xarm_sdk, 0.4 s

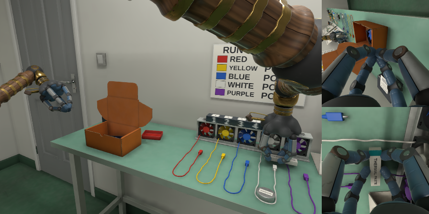R 793 -556 31, 7 1 -100, 70 -71 5, 38, tips 0 -29 178, 28 1 178, 1 28 178, -28 -1 178. L 565 363 168, -1 -82 -57, -70 41 -58, 1, tips 0 12 178, 13 2 179, 0 -8 178, -13 2 179. Base. Camera -36 -491 416, 85 46 -25, 47 -88 0
right.set_servo_cartesian([792.8, -555.6, 31.3, 177.4, -3.3, 44.9])
right.set_gripper_position(165)
right.move_thumb(0.0, -29.1, 178.0)
right.move_index(27.9, 0.7, 178.2)
right.move_middle(0.5, 28.5, 177.9)
right.move_ring(-27.9, -0.8, 178.3)
left.set_servo_cartesian([564.6, 363.5, 168.1, -134.8, -35.6, -150.8])
left.set_gripper_position(5)
left.move_thumb(0.0, 12.4, 178.0)
left.move_index(13.1, 2.2, 178.9)
left.move_middle(0.3, -8.3, 178.4)
left.move_ring(-12.9, 2.1, 178.8)
base.move(0.0, 0.0, 0.0)

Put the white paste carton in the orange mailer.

right.set_servo_cartesian([786.5, -544.5, 100.1, 177.6, -3.6, 46.3])
right.set_gripper_position(99)
right.move_thumb(0.0, -23.1, 175.2)
right.move_index(18.8, -3.2, 174.2)
right.move_middle(-2.2, 19.4, 173.9)
right.move_ring(-17.7, 2.1, 174.0)
left.set_servo_cartesian([564.1, 363.4, 168.5, -134.7, -35.6, -150.9])
left.set_gripper_position(1)
left.move_thumb(0.0, 10.2, 176.4)
left.move_index(8.4, 2.1, 176.2)
left.move_middle(1.0, -4.3, 176.1)
left.move_ring(-8.6, 2.6, 176.9)
base.move(0.1, 0.0, 0.0)
